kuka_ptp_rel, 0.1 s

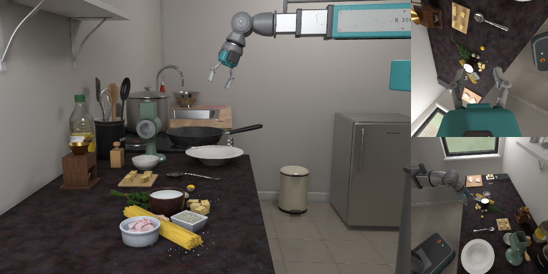R joints 53 68 43 10 -69 -121, 469 -510 328, 34 -18 -92, -84 38 -39, 50. Torso joints 908. Camera 1324 387 395, -65 -73 -19, -75 66 0

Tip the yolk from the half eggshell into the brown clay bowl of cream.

PTP_REL {A1 -1.86, A2 -0.2, A3 -0.1, A4 -1.62, A5 3.77, A6 -7.62}
